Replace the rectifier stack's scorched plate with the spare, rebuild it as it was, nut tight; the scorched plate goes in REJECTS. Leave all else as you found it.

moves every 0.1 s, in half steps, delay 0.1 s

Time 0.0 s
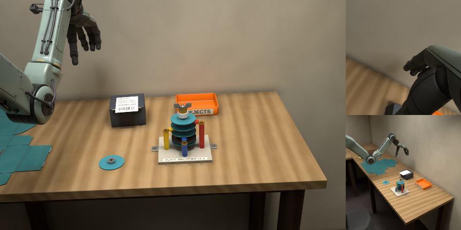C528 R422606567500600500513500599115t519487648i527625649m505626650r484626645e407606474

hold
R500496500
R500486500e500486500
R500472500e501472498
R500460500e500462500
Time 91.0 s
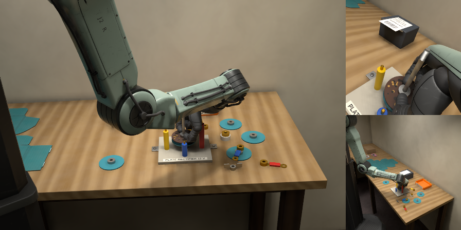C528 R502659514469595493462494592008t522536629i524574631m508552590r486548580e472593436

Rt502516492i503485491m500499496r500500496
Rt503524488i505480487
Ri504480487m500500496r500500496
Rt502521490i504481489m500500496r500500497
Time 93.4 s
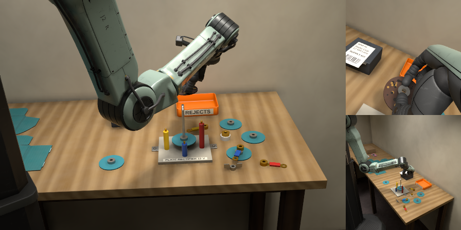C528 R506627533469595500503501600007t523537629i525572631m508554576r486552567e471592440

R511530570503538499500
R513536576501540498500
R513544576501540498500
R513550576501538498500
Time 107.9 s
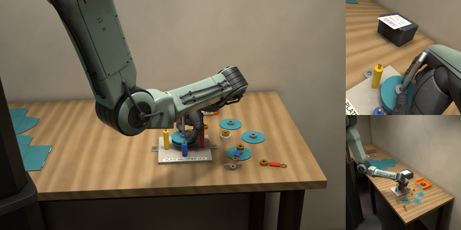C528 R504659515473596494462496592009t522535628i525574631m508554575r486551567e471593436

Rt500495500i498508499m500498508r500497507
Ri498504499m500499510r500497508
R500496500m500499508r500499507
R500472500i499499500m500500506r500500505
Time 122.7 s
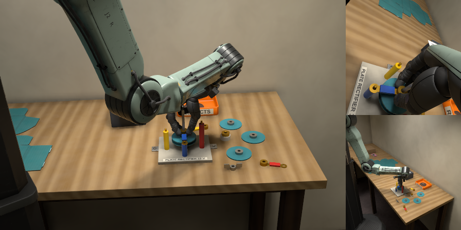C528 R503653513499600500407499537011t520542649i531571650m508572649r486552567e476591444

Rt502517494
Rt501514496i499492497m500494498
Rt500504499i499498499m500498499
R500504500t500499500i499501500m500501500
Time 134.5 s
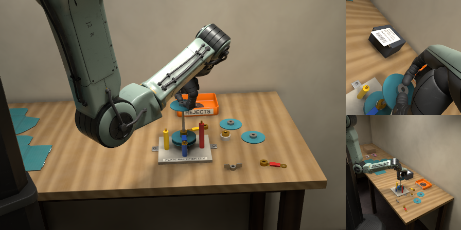C528 R504633515496600503462496592007t523537629i525572631m508554576r486552567e462595428

R500502500
hold
hold
R500530500
R500560500
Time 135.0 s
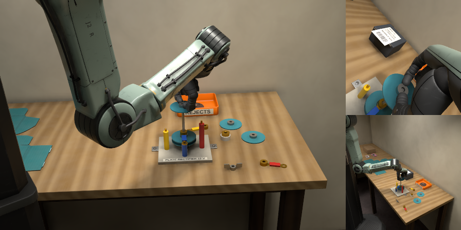C528 R504633515496600503462496592007t523537629i525572631m508554576r486552567e462595428

R498572499
R500568500500500500500
R500554500
R500538500
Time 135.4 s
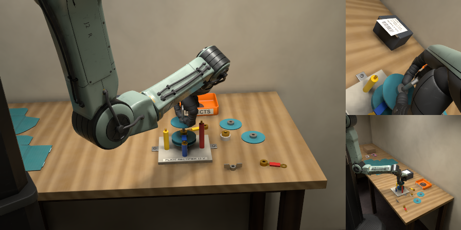C528 R504650515496600502462496592007t523537629i525572631m508554576r486552567e461595427

R500520500
hold
hold
Rt502512494i501489494
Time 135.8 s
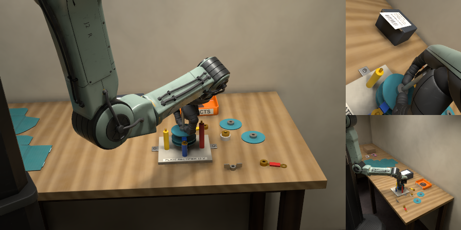C528 R504653515496600502462496592007t523537629i525572631m508554576r486552567e461595427

Rt500504498i500496498
R500500500t500499500i501500500
Ri501501500
Rt500499500
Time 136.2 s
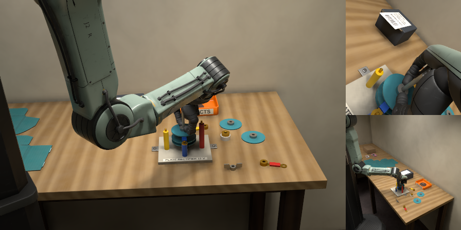C528 R504653515496600502462496592008t523537629i524573631m508554576r486552567e461595427

Rt500499500i500501500
Rt500496500i500503500
Rt500494500i499507500m500499504r500498503
Rt500496500m500498508r500497507
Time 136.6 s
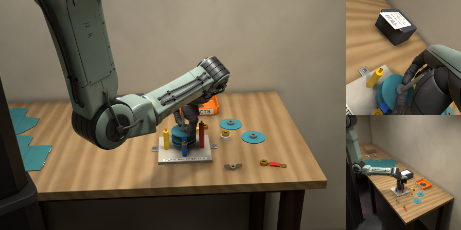C528 R504653515496600502462496592014t523532629i525577631m508554576r487552568e461595427

Rt499500500i498504499m500498509r500497508
R500496500t500502500m500500508r500498508
R500470500i499500500m500500506
R501442498r500500503
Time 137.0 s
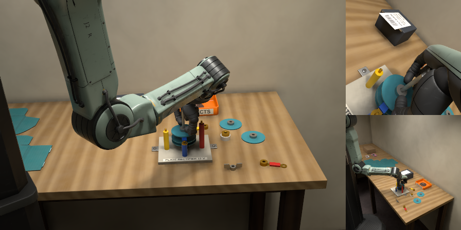C528 R504651515496600503462496592015t522532629i523581630m508552587r487548578e461595427

R501428498m500500502r500500502
R500424500
R501422503
R504430509499498502500
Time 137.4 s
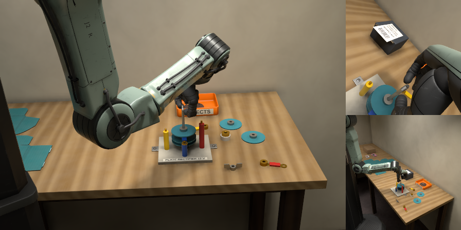C528 R504634515497600503462496592015t523532629i523580631m508552589r487548580e462595428

R519468536499488502500
R536508563502480501500
R544542570502480501500
R540562563501484498500
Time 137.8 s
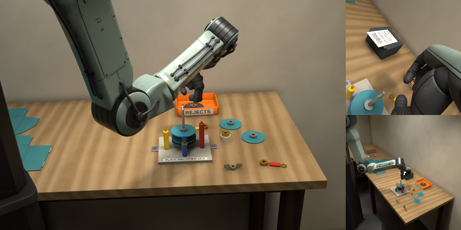C528 R510633526496600503451496587015t523532629i523580631m508552589r487548580e473592440

R532570554503486499500
R527574547503488499500
R523572540504490497500
R522568535504492497500
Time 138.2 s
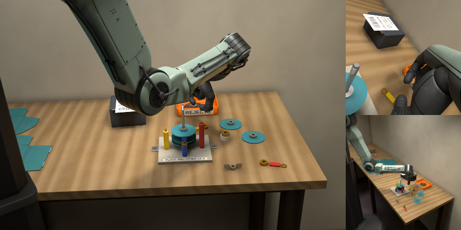C528 R516647536495600503444495583015t523532629i523580631m508552589r487548580e481588448

R521564532502494496500
R519556531502494496500
R517550528503494499500
R509532516501496498500
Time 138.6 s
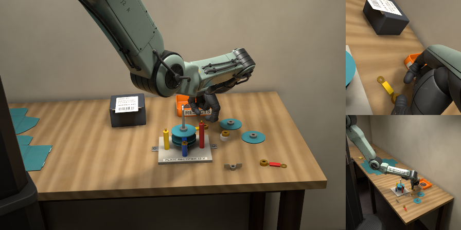C528 R521662544496600504439495579015t523532629i523580631m508552589r487548580e491580461

R504512505
hold
hold
hold
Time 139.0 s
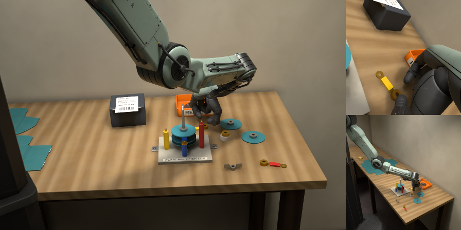C528 R522664545497600504438495578015t523532629i523580631m508552589r487548580e492580462

R500500500
R500506500
R500520500500504500500
R500530500502506501500
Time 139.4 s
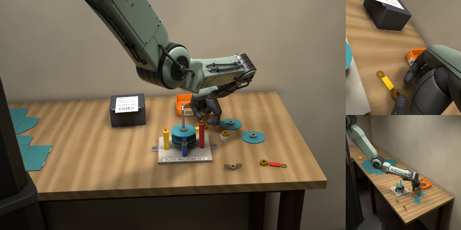C528 R522666545497600504439495579015t523532629i523580631m508552589r487548580e492579462

R500530500
R502522501
R502512501
hold
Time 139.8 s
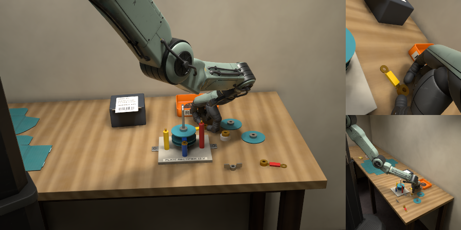C528 R522670545497600504440494580015t523533628i523580631m508552589r487548580e494578464

Rt499499501
Rt499502501i500497500
Rt500504501i501495500
Ri501495500
Rt500503500i501495500
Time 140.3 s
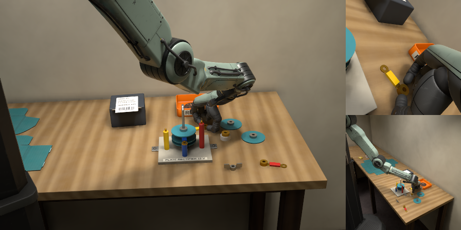C528 R522670545497600504440495580011t523535628i523577631m508552589r487548580e494578464

Ri501495500
Rt499502500i500495500
Rt500499500i500499499
Rt500503498i500496497m500500498r500500498
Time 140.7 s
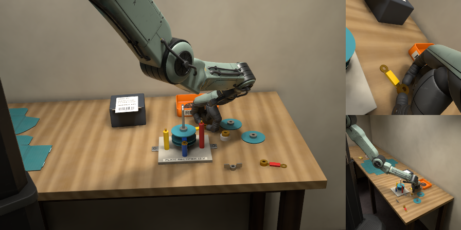C528 R522670545497600504440494580007t522536628i524573631m508552589r487548580e494578464

Rt501508497i501492496m500500496r500500496
Rt501509497i502491496
Rt501510497i502490496m500500496r500500496
Rm500500496r500500497
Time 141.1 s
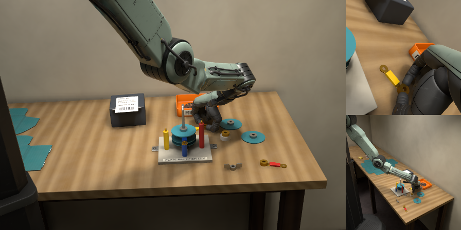C528 R522671545497600504440495580005t522537628i524572630m508552585r487548576e494578464

Rm500500496r500500497
Ri501490495m500500496r500501497
hold
R500494500m500500496r500501497
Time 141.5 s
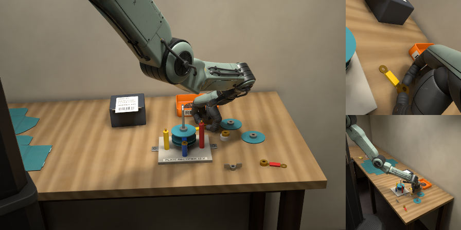C528 R522670545497600504440494580005t522538628i524572630m508552580r487549572e494578464

R498476499
R497456494m500501497r500501497
R491446484
R486442476
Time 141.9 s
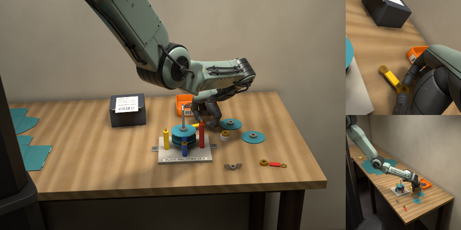C528 R521664544497600505440495580006t522538628i524572630m508553576r487550569e489582458

R481438471m500501499r500502499
R479434468
R479430463
R475422459
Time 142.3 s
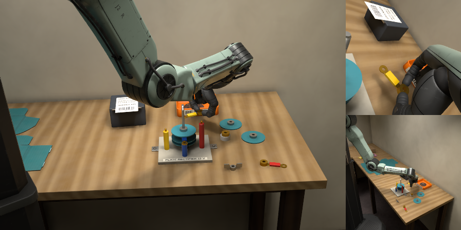C528 R517649537497600505440494580006t522538628i524572630m508554575r487552567e481588449

R472418452497498501500
R466420445
R463430438
R457450433
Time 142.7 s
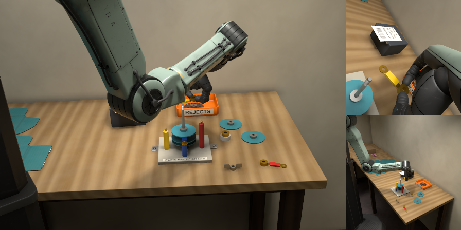C528 R510632526498600505440495580006t522538628i524572630m508554575r487552567e474592440

R461472438
R475504459499498502500
R489524483
R497520496
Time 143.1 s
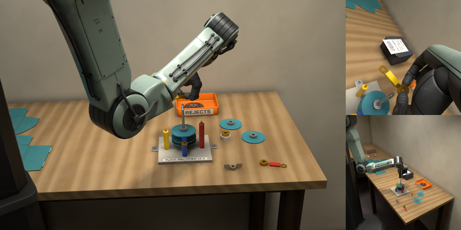C528 R503628515498600505439495579006t522538628i524572630m508554575r487552567e467594433

hold
R502500501499500502500
hold
hold
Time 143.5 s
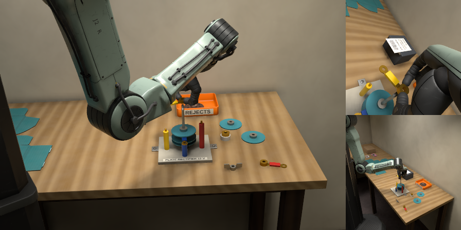C528 R503630515497600504439495579006t522538628i524572630m508554575r487552567e468594434

R500502500499504502500
R500506500497508501500
R500510500
R498512499
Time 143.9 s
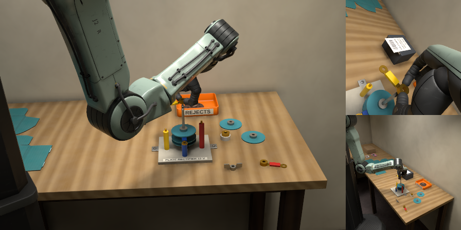C528 R503631515496600503442495581006t522538628i524572630m508554575r487552567e467594433

R498514499
R500514500
R500510500
hold
